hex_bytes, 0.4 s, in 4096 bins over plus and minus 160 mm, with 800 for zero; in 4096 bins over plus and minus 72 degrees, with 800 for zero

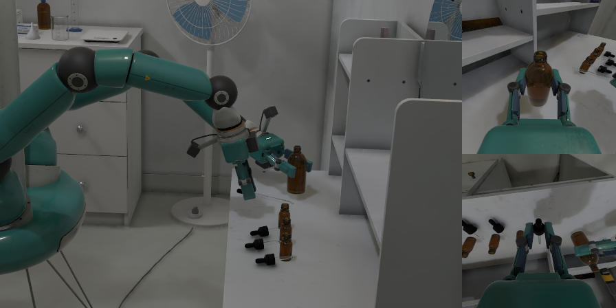R 61 619 1573, 30 95 9, 5 -11 99, 21. L 179 608 1693, 66 17 -73, -75 3 -66, 43. Camera 685, 1 32 95, 100 -3 0

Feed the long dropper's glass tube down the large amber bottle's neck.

92B8A951872E900955FEB83D97A6FA81984285CA7F
